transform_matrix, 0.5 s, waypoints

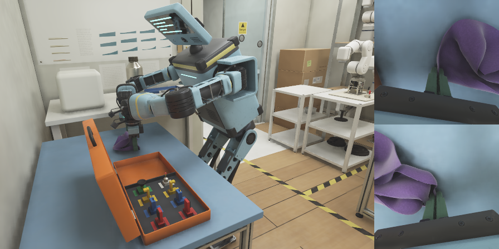R 476 -124 814, 0 0 -100, 28 -96 0, 2. L 497 64 814, 0 0 -100, -24 -97 0, 3. Base. Camera 731 1076 1293, -43 -84 -34, -89 46 -3
right matrix: 0.961 0.276 0.003 0.476 0.276 -0.961 0.004 -0.124 0.004 -0.003 -1.000 0.814; gripper: 0.002
left matrix: 0.971 -0.240 0.004 0.497 -0.240 -0.971 0.001 0.064 0.004 -0.002 -1.000 0.814; gripper: 0.003
base: 0.000 0.000 0.000

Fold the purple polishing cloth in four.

right matrix: 0.881 0.473 0.003 0.483 0.473 -0.881 -0.003 -0.136 0.001 0.004 -1.000 0.818; gripper: 0.005
left matrix: 0.971 -0.241 0.002 0.498 -0.241 -0.971 0.002 0.080 0.002 -0.003 -1.000 0.878; gripper: 0.006
